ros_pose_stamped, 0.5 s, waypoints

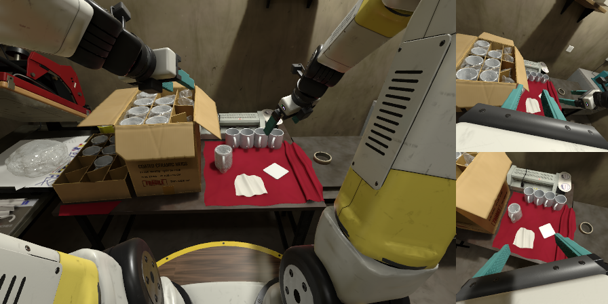R 594 -203 1084, 53 14 -84, 44 -89 13, 110. L 484 102 1256, 80 -28 -52, -24 -96 16, 46. Camera -49 -3 1420, 82 -2 -57, -3 -100 0
right_pose: {position: {x: 0.5944, y: -0.2034, z: 1.0840}, orientation: {x: -0.930, y: -0.236, z: -0.284, w: 0.004}}
right_gripper: {position: 0.1100}
left_pose: {position: {x: 0.4840, y: 0.1016, z: 1.2555}, orientation: {x: 0.870, y: -0.067, z: 0.472, w: 0.127}}
left_gripper: {position: 0.0464}

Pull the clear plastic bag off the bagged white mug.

right_pose: {position: {x: 0.6611, y: -0.1298, z: 0.9179}, orientation: {x: -0.920, y: -0.220, z: -0.317, w: 0.070}}
left_pose: {position: {x: 0.5830, y: -0.0019, z: 1.1888}, orientation: {x: 0.861, y: 0.145, z: 0.460, w: 0.160}}
